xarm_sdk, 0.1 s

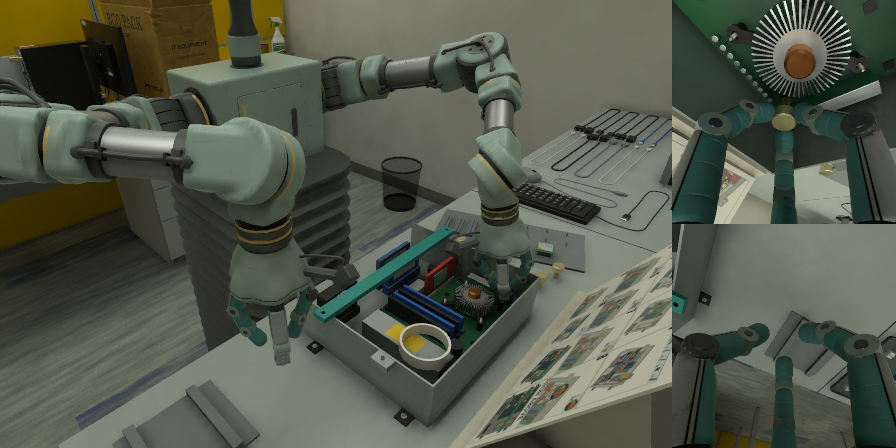R 496 -303 184, 0 0 -100, 1 -100 0, 32, tips 0 -24 146, 21 12 147, -21 12 147. L 587 139 66, 17 13 -98, -99 5 -17, 19, tips 0 18 146, 15 -9 146, -14 -8 146. Base. Camera 840 -520 587, -63 59 -51, 69 72 -2
right.set_servo_cartesian([496.0, -302.8, 184.3, -179.8, 0.1, 0.7])
right.set_gripper_position(192)
right.move_thumb(0.0, -23.9, 146.2)
right.move_index(20.8, 12.0, 146.6)
right.move_middle(-20.9, 12.2, 147.1)
left.set_servo_cartesian([587.4, 139.0, 65.6, -170.4, 7.6, -91.6])
left.set_gripper_position(113)
left.move_thumb(0.0, 18.1, 146.1)
left.move_index(15.4, -9.2, 146.4)
left.move_middle(-14.2, -7.9, 146.3)
base.move(0.0, 0.0, 0.0)

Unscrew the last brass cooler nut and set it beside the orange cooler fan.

right.set_servo_cartesian([495.9, -302.7, 184.4, -179.8, 0.1, 0.7])
right.set_gripper_position(193)
right.move_thumb(0.0, -24.0, 146.3)
right.move_index(20.3, 12.3, 146.4)
right.move_middle(-20.7, 12.2, 147.1)
left.set_servo_cartesian([587.1, 139.7, 65.4, -169.4, 6.2, -82.5])
left.set_gripper_position(23)
left.move_thumb(0.0, 6.9, 141.5)
left.move_index(0.6, -0.5, 138.7)
left.move_middle(0.0, -0.3, 139.0)
base.move(-0.1, -0.1, 0.0)
